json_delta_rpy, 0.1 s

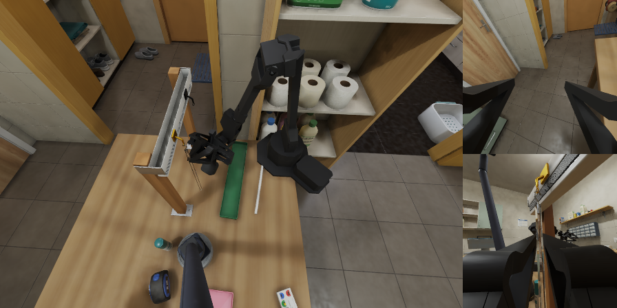R 149 -133 225, -24 83 50, 96 28 0, 7. L 267 518 249, 86 -26 -45, -42 -86 -31, 66. Camera -108 -46 654, 40 -35 -85, -66 -75 0

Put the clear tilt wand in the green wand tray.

{"right": {"position": {"x": 0.4, "y": 0.8, "z": 0.6}, "rotation": {"roll": -0.4, "pitch": 0.1, "yaw": -0.2}, "grip": 0.00}}
